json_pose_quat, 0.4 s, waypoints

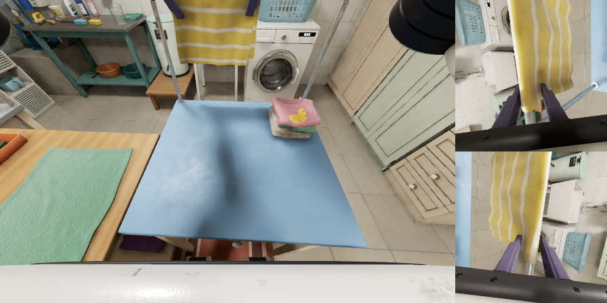R 784 -69 1145, 77 3 -64, 64 -6 77, 41. L 796 153 1137, 76 -10 -64, -64 0 -76, 42. Base. Head 0 52. Camera 145 0 1228, 61 0 -79, 0 -100 0
{"right": {"position": [0.784, -0.069, 1.145], "rotation": [0.283, 0.654, 0.626, 0.316], "gripper": 0.041}, "left": {"position": [0.796, 0.153, 1.137], "rotation": [0.267, -0.627, 0.654, -0.329], "gripper": 0.042}, "base": [0.000, 0.000, 0.000], "head": [0.001, 0.909]}

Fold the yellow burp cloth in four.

{"right": {"position": [0.783, -0.069, 1.146]}, "left": {"position": [0.790, 0.153, 1.140], "rotation": [0.266, -0.627, 0.654, -0.329]}}
